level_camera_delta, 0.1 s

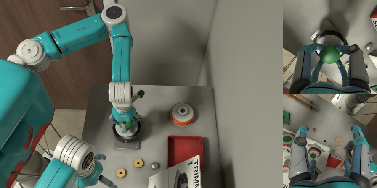R -170 800 223, 0 100 0, 36 0 93, 126, tips 0 -73 123, 72 0 123, 0 72 123, -72 0 123. L -94 949 484, 0 100 1, 100 0 -1, 46, tips 0 29 123, 30 0 122, 0 -30 123, -30 0 122. Camera 1830, -3 84 54, 100 4 0

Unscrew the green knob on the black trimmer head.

R500500500500500500500 L500498499500439500485t500480492i472500487m500529486r527500488
